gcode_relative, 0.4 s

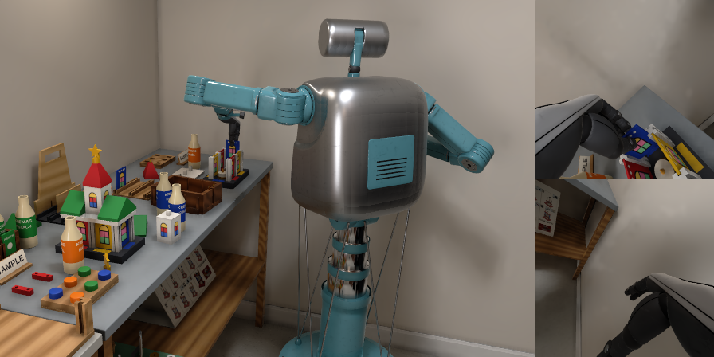R 249 -350 0, -9 0 -100, 100 0 -9, 96, tips 15 -12 123, 21 106 124, 4 106 125. L 582 167 133, 3 -1 -100, -72 70 -3, 0, tips 15 -38 124, 22 -53 125, 4 -53 125. Base. Camera -1279 1075 664, 82 -48 -31, -49 -87 4

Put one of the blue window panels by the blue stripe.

T2 G91 G1 X-0.4 Y0.2 Z-26.8 A-0.1 B-0.5 C-0.1 S0.0
